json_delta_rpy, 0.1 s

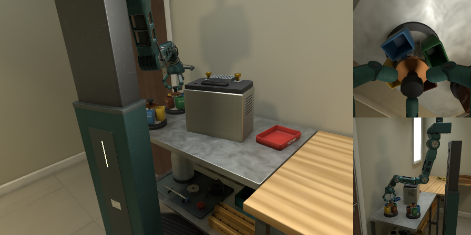R 475 126 127, -2 7 -100, -100 1 2, 44, tips 0 -30 136, 26 15 136, -27 16 136. Base. Camera -628 -611 470, 77 52 -36, 53 -84 -9

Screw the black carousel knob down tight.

{"arm": {"position": {"x": 0.4, "y": 0.6, "z": -0.1}, "rotation": {"roll": -0.6, "pitch": -0.3, "yaw": 0.0}, "index": {"index_x": 0.9, "index_y": 0.1, "index_z": -0.3}}}
